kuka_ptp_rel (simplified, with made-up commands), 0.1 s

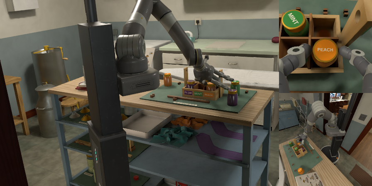R joints -55 56 -49 132 124 67 -62, 601 154 102, 61 35 -71, 51 -86 2, 51, tips 0 -38 175, 30 120 161, 0 36 178, -30 122 159. Torso joints 881. Base. Camera -437 -1302 645, 35 88 -31, 92 -40 -8

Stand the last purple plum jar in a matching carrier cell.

PTP_REL {A1 -0.34, A2 -1.40, A3 -0.73, A4 0.32, A5 -0.97, A6 -0.93, A7 0.72}
GRIP(52.5)
SET_index({index_x 0.0, index_y 1.4, index_z 0.1})
